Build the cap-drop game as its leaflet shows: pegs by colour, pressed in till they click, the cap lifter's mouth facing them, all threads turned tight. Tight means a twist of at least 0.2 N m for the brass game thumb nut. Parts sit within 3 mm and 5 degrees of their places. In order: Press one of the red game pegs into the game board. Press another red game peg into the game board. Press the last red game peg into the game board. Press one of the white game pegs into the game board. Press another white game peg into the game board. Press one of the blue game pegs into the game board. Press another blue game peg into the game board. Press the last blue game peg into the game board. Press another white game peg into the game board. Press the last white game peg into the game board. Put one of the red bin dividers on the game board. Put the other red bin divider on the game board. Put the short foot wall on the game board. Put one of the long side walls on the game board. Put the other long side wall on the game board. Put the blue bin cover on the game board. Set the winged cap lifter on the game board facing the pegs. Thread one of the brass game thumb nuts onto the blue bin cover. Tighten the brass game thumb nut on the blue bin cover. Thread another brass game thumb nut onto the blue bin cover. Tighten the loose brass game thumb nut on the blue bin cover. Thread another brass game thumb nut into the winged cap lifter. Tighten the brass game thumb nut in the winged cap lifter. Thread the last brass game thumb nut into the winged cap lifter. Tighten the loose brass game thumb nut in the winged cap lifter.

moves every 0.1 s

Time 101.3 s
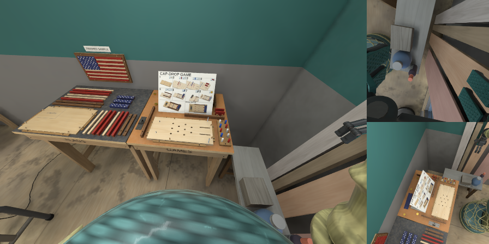C546 R656586307501600500599499484112e556464289

hold
R499498500
R499492500e500492500
R500483500e501483500
R500477500e500478500
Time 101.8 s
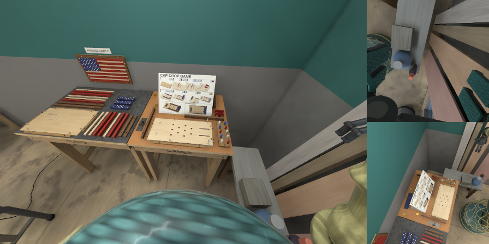C546 R657586307501600500599499484112e556465289

R499473500e498477498
R499474500e498478498
R500478500e499479500
R500480500e500480501
R500481500e501479500
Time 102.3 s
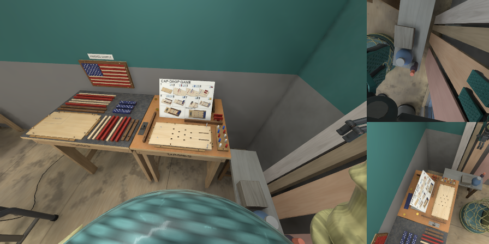C546 R656584307501600500599499484112e555463289

R500480500e501479500
R499479499e500479500
R499481499e501480501
R499488500e503484503
hold
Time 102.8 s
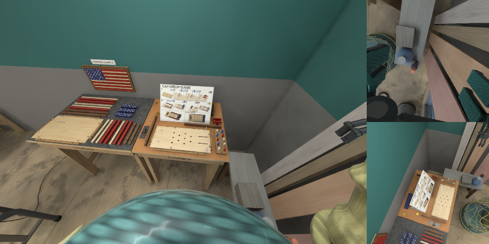C546 R656586307501600500599499484112e556464289

hold
R500500500
hold
hold
B503500500
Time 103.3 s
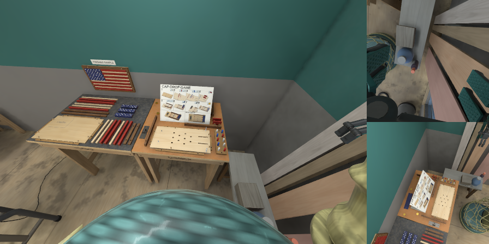C546 R656586307501600500599499484112e556464289

B513500500
B528500500
B541500500
B548500500
B548500500
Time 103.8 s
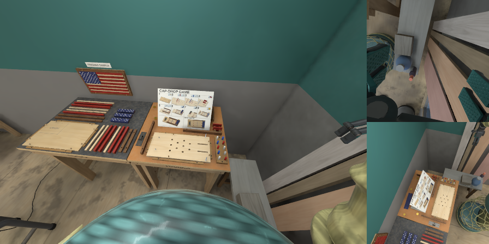C546 R656586307501600500599499484112e556464286

B542500500
B529500500
B514500500
hold
hold
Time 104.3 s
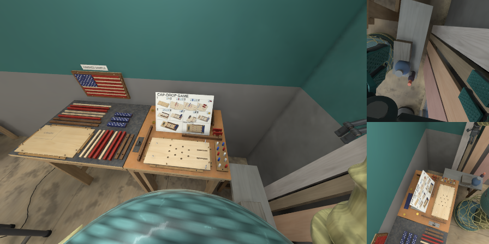C546 R656586307501600500599499484112e556464290

hold
hold
hold
R499500499
R497502499499500500500e501500501
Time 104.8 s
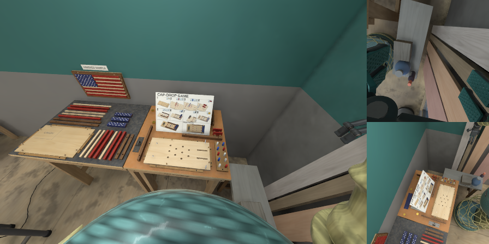C546 R656586307501600500599499484112e556464290

R495507500497501501500e502501501
R493512501496501501500e504502502
R491516501494502501500e504502503
R488518501493502501500e505502504
R486521501492502500500e506503505
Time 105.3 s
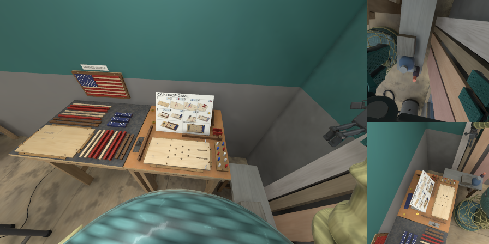C546 R652594307499599490598499481112e558465291

R484524502492502500500e507503505
R482526502491502500500e509504506
R481527502490501499500e510504506
R479528503490500498500e511505506
R477529505491500498500e511505506
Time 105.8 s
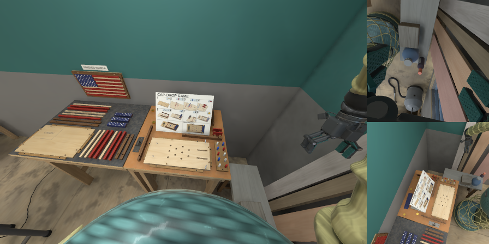C546 R642610309501596472598493480112e563467294

R475530506492500497500e512506506
R474530507493499496500e512506506
R473530508494498495500e513506506
R471529510496498495500e514506506
R468528513498497495500e514506506
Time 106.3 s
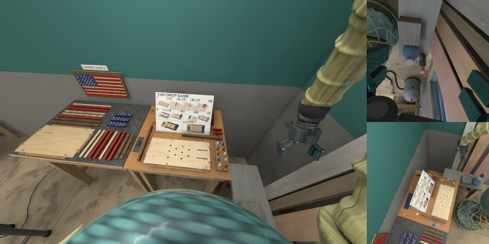C546 R627626313510592461597483483112e569471298

R466527515500496496500e514506506
R464527516501496496500e515506505
R462525517503496497500e515506504
R459523519505496498500e514506504
R456521519507497499500e515505504
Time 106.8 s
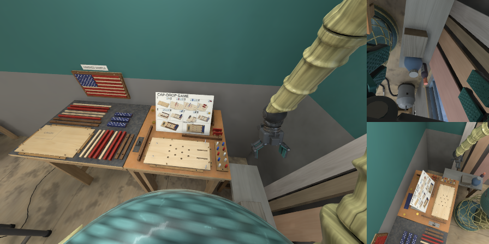C546 R606640323519592466597477490112e575475302

R454519519508497500500e515506503
R454515519509497502500e515505502
R453513518509498504500e515505502
R452510517509498504500e514505502
R452508515509498505500e514505502
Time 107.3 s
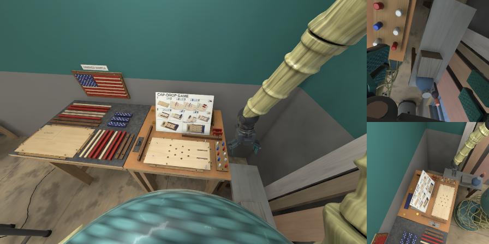C546 R581648333517597482598481492112e580478305

R454505514508499506500e513504501
R457502512508500507500e512504501
R460500510507500507500e512504500
R463499508507500506500e511504501
R467499506506500506500e510504501
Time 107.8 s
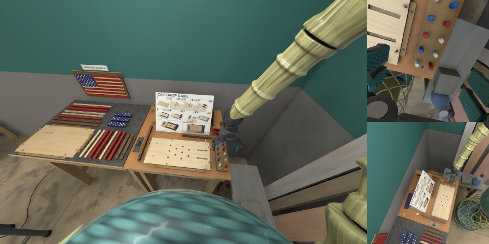C546 R559649339507600495599493491112e585480306

R471498505504500506500e508503501
R477498504503500505500e507503500
R483498503503500504500e506502500
R489498501e505501500
R495499501e503501500
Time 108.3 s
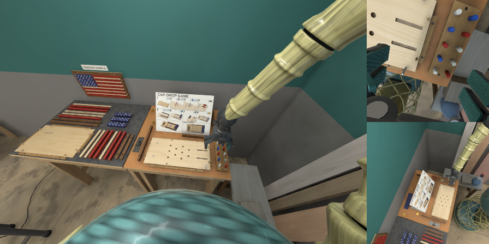C546 R549648340500600500600500491112e587481306

hold
hold
hold
R504507503500500500460
R510517508500500500460
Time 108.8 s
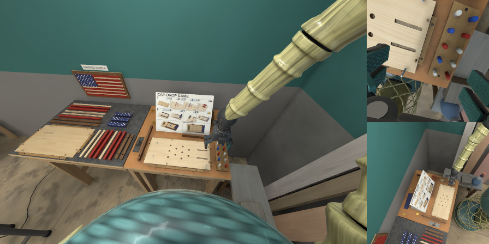C546 R550650342500600500600500491112e588482307

R516527513500500501460
R519534515501501501500e502524523
R518534514501501500500
R515529512
R510521508501500499460
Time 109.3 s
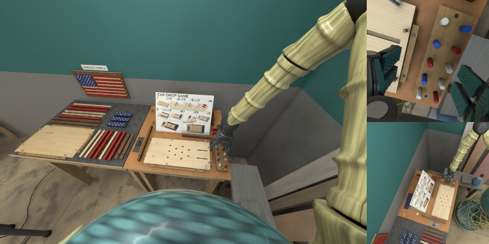C546 R559666349499600500599501490076e589495318

R506514505501500500460
R503507502500501500460
R501502501500501500468
hold
hold
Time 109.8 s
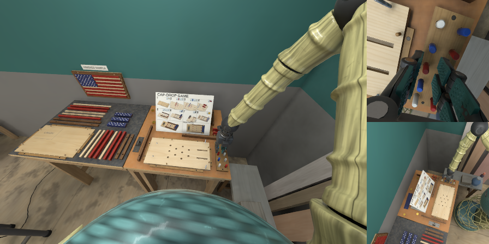C546 R560669349499600500599501489026e588498321

hold
hold
R500509499
R499517499
R498519499
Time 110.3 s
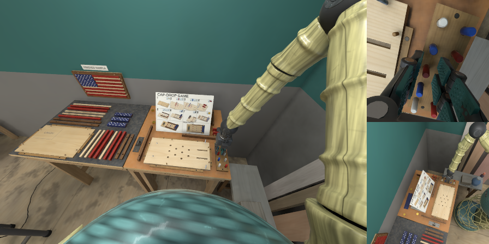C546 R560674349499600500599501489026e585500324

R499515500
R500509499
hold
hold
R500499500500500499474
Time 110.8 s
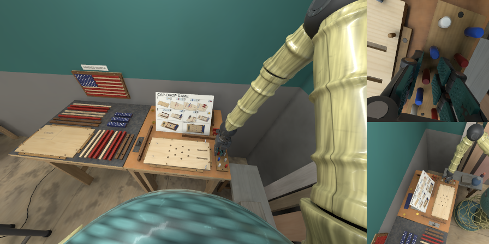C546 R560677349499600500599501489026e581503327

hold
hold
hold
R500498500
R500488500e513492492
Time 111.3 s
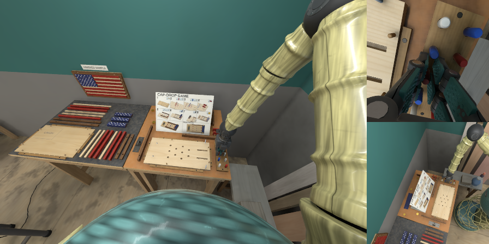C546 R560676349500600500599500489011e580502326

R497479500e519487486
R483478503
R468483507
R454489511500500500500
R446495512e472502508
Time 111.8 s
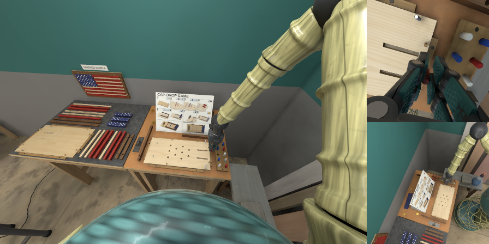C546 R545667353500600500599500489011e579497323

R444498511e470506510
R446499511
R445500512
R444500513e470510509
R445500512
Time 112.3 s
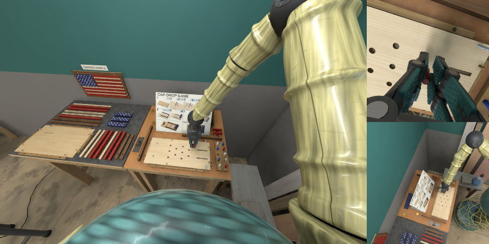C546 R515667359500600500599500489011e561501328

R446500512
R446500512e471513507
R446501512
R449504511
R456506510
